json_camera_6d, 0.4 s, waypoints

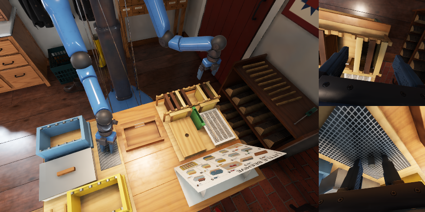R -287 241 896, -10 84 54, 98 16 -7, 42. L 291 -194 1002, -4 55 83, 93 -28 23, 94. Base. Camera 921, 4 -55 -83
{"right": {"position": [-0.287, 0.241, 0.896], "rotation": [0.147, -0.522, 0.840, 0.984, 0.164, -0.071], "gripper": 0.042}, "left": {"position": [0.291, -0.194, 1.002], "rotation": [-0.363, -0.783, 0.505, 0.931, -0.284, 0.228], "gripper": 0.094}, "base": [0.000, 0.000, 0.000]}

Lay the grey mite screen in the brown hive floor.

{"right": {"position": [-0.287, 0.242, 0.896], "rotation": [0.147, -0.522, 0.840, 0.984, 0.164, -0.070], "gripper": 0.000}, "left": {"position": [0.291, -0.194, 1.002], "rotation": [-0.363, -0.783, 0.505, 0.931, -0.284, 0.228], "gripper": 0.094}, "base": [0.000, 0.000, 0.000]}
